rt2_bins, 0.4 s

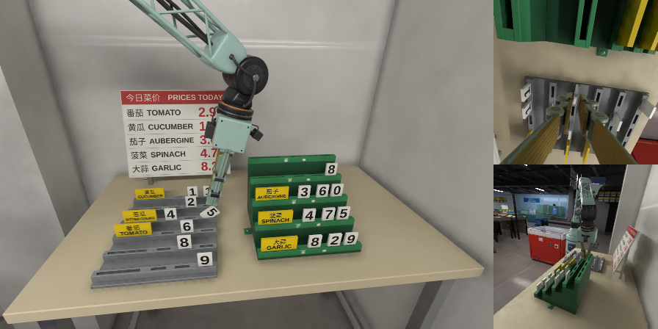R 763 379 87, -26 0 -97, 0 -100 0, 14. Base. Camera 783 -219 456, 11 90 -41, 99 -12 1

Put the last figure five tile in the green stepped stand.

0 128 128 121 128 128 128 235 128 128 128
